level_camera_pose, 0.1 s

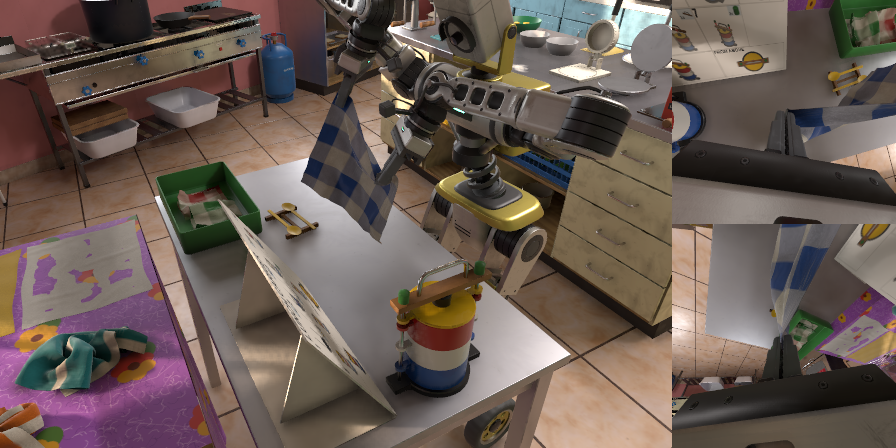R -1 392 1082, -35 93 13, -37 -1 -93, 2. L 82 498 914, -52 85 -3, -6 -1 100, 2. Base. Camera 757, -2 56 83, 100 4 0
R500598520465593513463499407002 L521625479448585497494499600002 B500500500

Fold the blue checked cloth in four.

R500596521457589516465500406001 L520626481453588496491500600017
